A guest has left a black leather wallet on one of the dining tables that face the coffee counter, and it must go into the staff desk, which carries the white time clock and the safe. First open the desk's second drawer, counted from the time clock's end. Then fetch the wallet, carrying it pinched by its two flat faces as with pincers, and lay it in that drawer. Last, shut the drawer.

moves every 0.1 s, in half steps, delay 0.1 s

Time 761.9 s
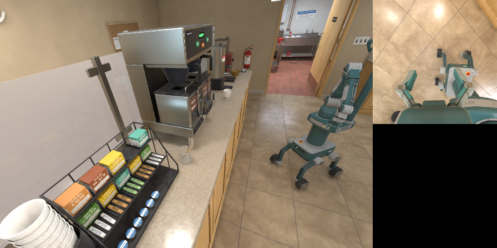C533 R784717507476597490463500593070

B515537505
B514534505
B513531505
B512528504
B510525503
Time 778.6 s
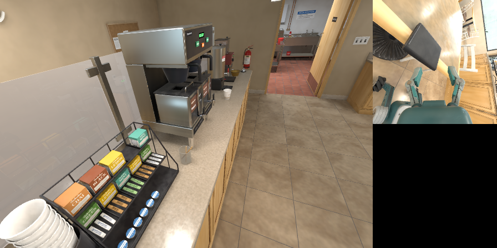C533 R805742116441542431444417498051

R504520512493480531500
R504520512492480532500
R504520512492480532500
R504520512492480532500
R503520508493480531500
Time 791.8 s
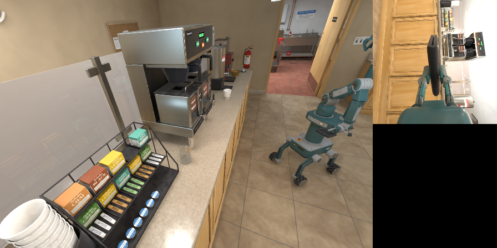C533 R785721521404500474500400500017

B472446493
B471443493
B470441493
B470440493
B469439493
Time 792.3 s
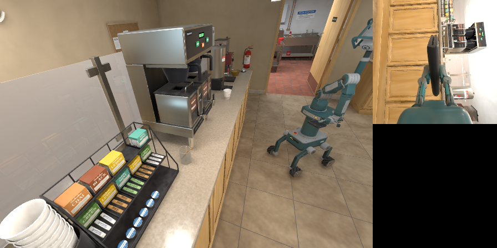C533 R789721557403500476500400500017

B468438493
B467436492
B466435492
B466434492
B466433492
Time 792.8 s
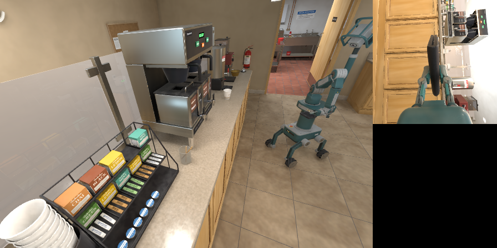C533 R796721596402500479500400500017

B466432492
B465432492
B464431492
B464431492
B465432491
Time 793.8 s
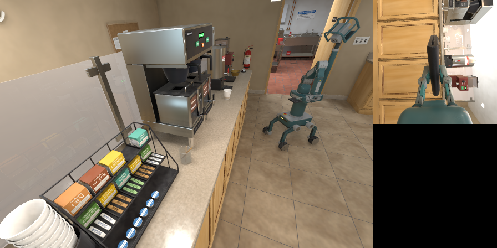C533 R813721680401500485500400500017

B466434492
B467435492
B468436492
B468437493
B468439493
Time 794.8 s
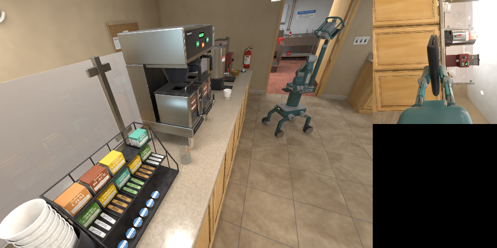C533 R833721756400500491500400500017

B474449494
B475451494
B477454494
B478457495
B479459495
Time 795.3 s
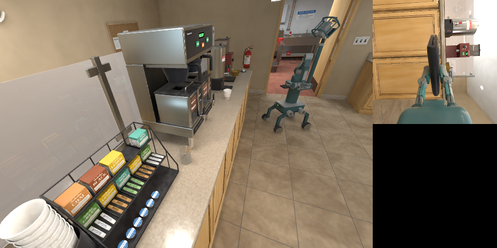C533 R842721786400500493500400500017

B480461496
B482464496
B483467496
B485470496
B486473497
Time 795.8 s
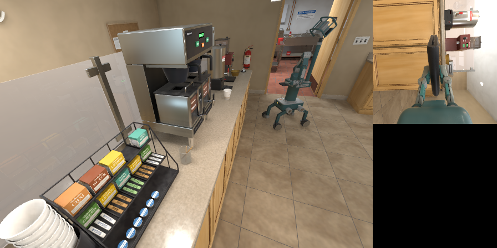C533 R850721808400500494500400500017

B488475497
B489479497
B491482498
B492485498
B494488498
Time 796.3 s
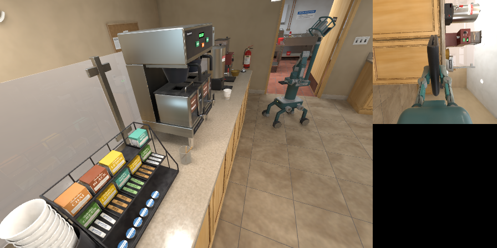C533 R854721821400500495500400500017

B495491499
B497494500
hold
hold
hold
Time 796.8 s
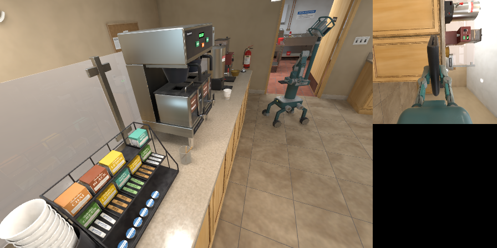C533 R855721825400500496500400500017

B500499500
B501494500
B502488499
B503480499
B504473499
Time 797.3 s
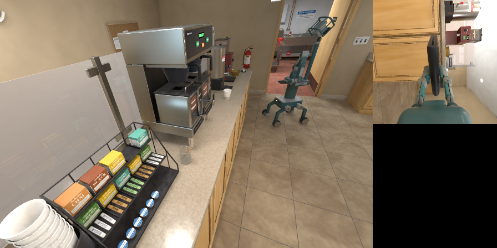C533 R855721827400500496500400500017

B506467498
B507461497
B508456497
B508451498
B509446497
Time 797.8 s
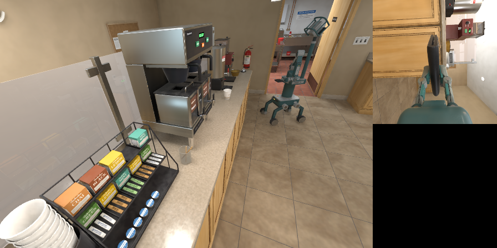C533 R849721849400500497500400500017

B510441496
B511437496
B512434497
B512432497
B512430496
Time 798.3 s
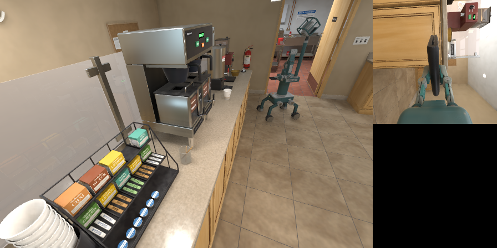C533 R841721883400500498500400500017

B512429495
B512428496
B512428496
B512429496
B512431496
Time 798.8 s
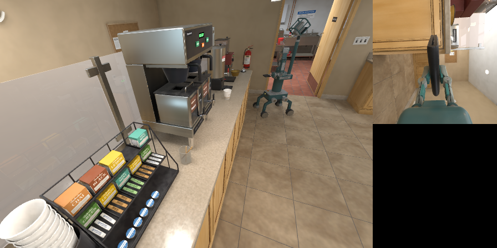C533 R833721923400500500500400500017

B512434496
B511437496
B510440497
B509444497
B509449497
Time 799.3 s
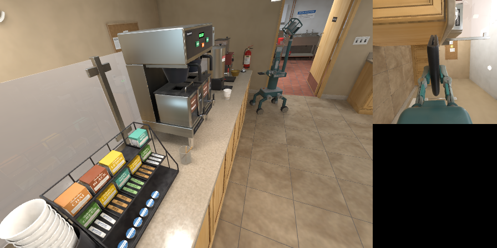C533 R826721959400500501500400500017

B508455497
B507460498
B506466498
B505473498
B503480499
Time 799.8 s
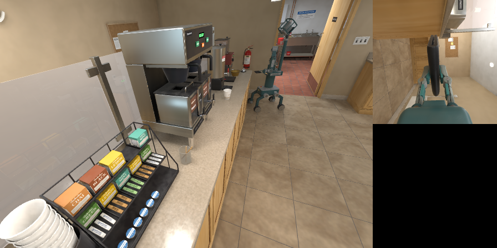C533 R821721982400500502500400500017

B502487499
B501493500
B502498500
B504500499
B507499499
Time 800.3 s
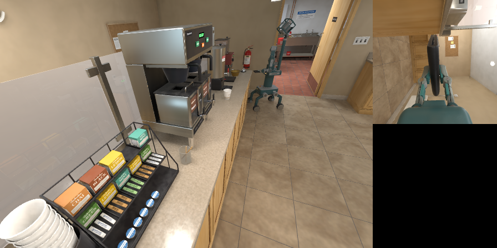C533 R820721987400500502500400500017

B511498499
B514497498
B518497497
B521496497
B525496496
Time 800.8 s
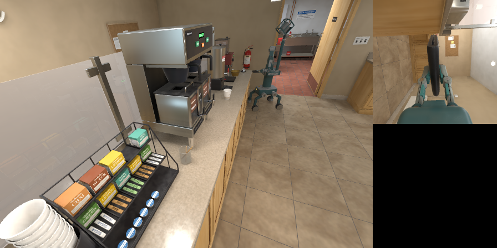C533 R812721989400500503500400500017

B528495496
B531495495
B534495495
B537494495
B541493494
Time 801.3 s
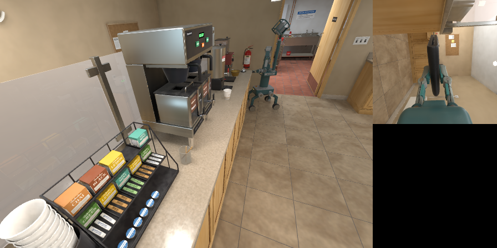C533 R795721994400500504500400500017

B544492493
B546492493
B548492493
B551492492
B554491492
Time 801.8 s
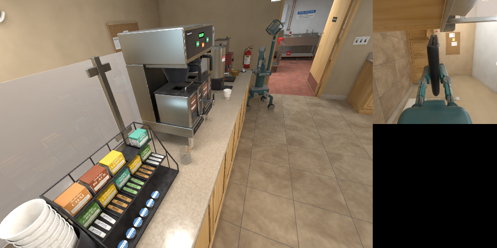C533 R768721999400500507500400500017

B557490492
B559490491
B561490491
B563489491
B565489490
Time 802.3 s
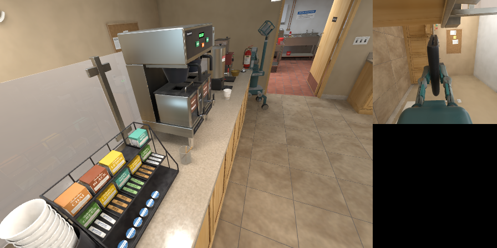C533 R735721999401500510500400500017

B566488490
B568488490
B570488489
B571488489
B573488489
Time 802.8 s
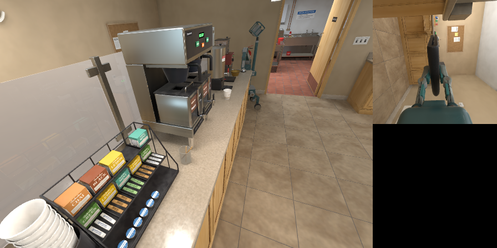C533 R697721999401500514500400500017

B574487489
B574487489
B575487489
B575487489
B576487489
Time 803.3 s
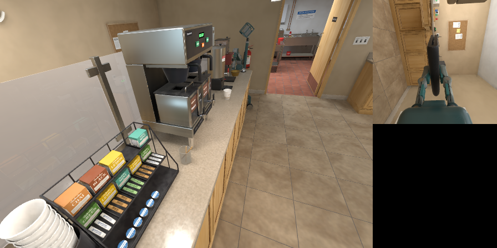C533 R656721999402500518500400500017

B576486488
B576487488
B576487489
B576487489
B575487489
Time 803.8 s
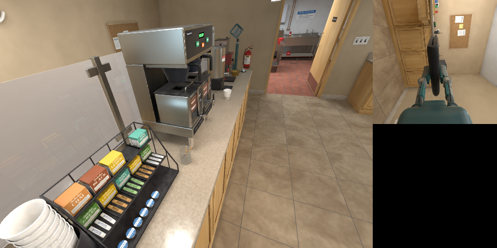C533 R614721999403500522500400500017

B574487489
B573487489
B573487489
B572488489
B571488489
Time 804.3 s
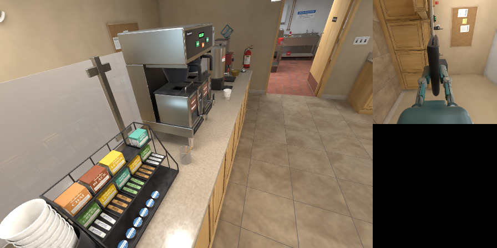C533 R575721999404500527500400500017

B569488489
B568488490
B566488490
B565489490
B562490491
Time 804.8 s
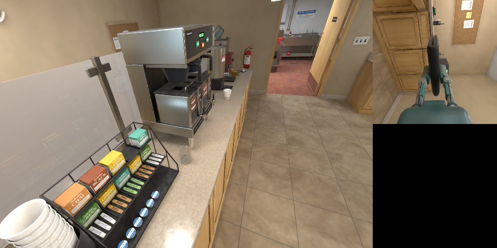C533 R539721999405500530500400500017

B561490491
B559490491
B556490492
B553491492
B551491492
